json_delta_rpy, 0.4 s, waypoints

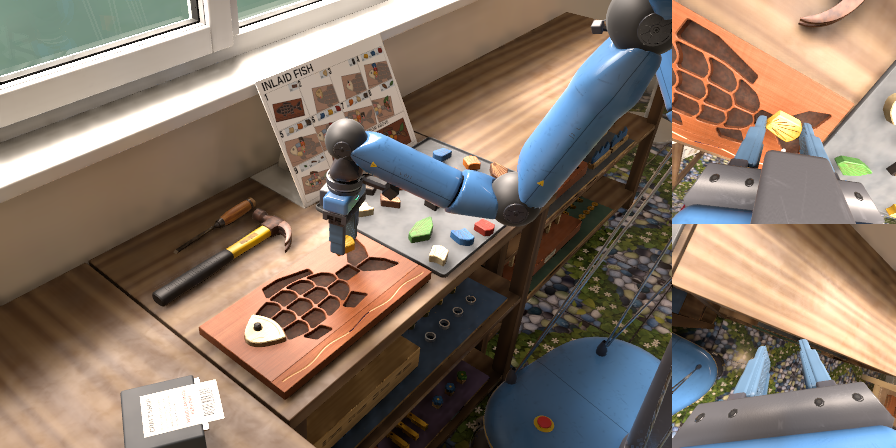R 442 -292 200, 47 -10 -88, 64 -65 42, 42. L 395 525 77, 0 0 -100, 50 -86 0, 48. Base. Camera -441 1143 876, 66 -47 -59, -58 -82 1

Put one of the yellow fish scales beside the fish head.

{"right": {"position": {"x": 0.0, "y": 0.2, "z": 0.1}}, "left": {"position": {"x": -74.9, "y": 128.3, "z": -1.7}, "rotation": {"roll": 0.0, "pitch": 0.3, "yaw": -0.9}, "grip": 0.40}, "base": {"forward": 0.0, "left": -0.1, "turn_left": 0.0}}
